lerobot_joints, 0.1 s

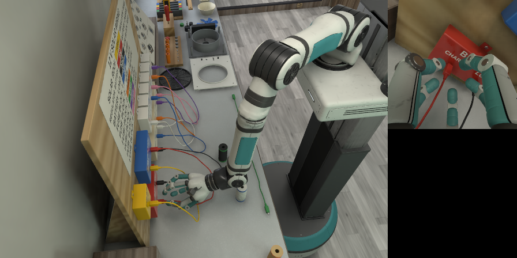R joints -37 75 96 40 -59 102, 652 279 128, 92 1 -40, -12 -95 -28, 46, tips 0 -31 147, 29 -10 147, 18 25 146, -18 25 147, -30 -9 146. Torso joints 922. Base. Camera 561 767 1059, -1 -65 -76, -100 8 -5
{"j1.pos": -37.4, "j2.pos": 74.8, "j3.pos": 96.0, "j4.pos": 39.9, "j5.pos": -59.1, "j6.pos": 101.6, "grip.pos": 29, "thumb_x.pos": 0.0, "thumb_y.pos": -31.2, "thumb_z.pos": 147.2, "index_x.pos": 29.3, "index_y.pos": -9.5, "index_z.pos": 146.8, "middle_x.pos": 18.3, "middle_y.pos": 24.7, "middle_z.pos": 146.4, "ring_x.pos": -18.4, "ring_y.pos": 25.4, "ring_z.pos": 146.7, "little_x.pos": -29.6, "little_y.pos": -9.5, "little_z.pos": 146.4, "t1.pos": 922.0, "forward.pos": 0.0, "left.pos": 0.0, "turn_left.pos": 0.0}

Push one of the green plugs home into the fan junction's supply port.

{"j1.pos": -37.5, "j2.pos": 73.6, "j3.pos": 98.3, "j4.pos": 38.3, "j5.pos": -59.7, "j6.pos": 102.5, "grip.pos": 30, "thumb_x.pos": 0.0, "thumb_y.pos": -31.3, "thumb_z.pos": 147.2, "index_x.pos": 28.6, "index_y.pos": -9.4, "index_z.pos": 146.9, "middle_x.pos": 18.5, "middle_y.pos": 24.9, "middle_z.pos": 146.8, "ring_x.pos": -18.6, "ring_y.pos": 25.4, "ring_z.pos": 146.7, "little_x.pos": -30.0, "little_y.pos": -9.5, "little_z.pos": 146.5, "t1.pos": 922.2, "forward.pos": 0.0, "left.pos": 0.0, "turn_left.pos": 0.0}
